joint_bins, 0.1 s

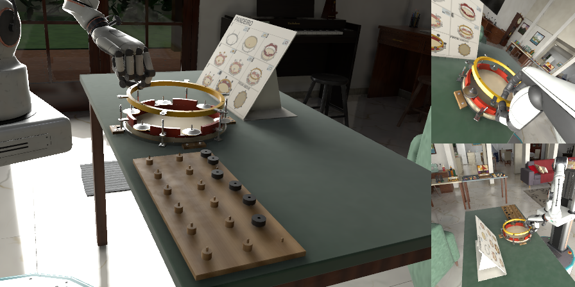R joints -41 21 123 -72 83 122, 468 112 83, 8 -21 -97, 27 -93 23, 0, tips 26 53 154, 27 78 157, 9 64 88, -14 61 79, -31 60 72. Torso joints 489. Base. Camera -146 -936 426, 61 69 -38, 76 -64 6

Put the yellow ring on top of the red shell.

128 129 128 128 127 129 0 128 128 128 128 128 128 128 128 128 128 128 128 128 128 128 128 128 128 128
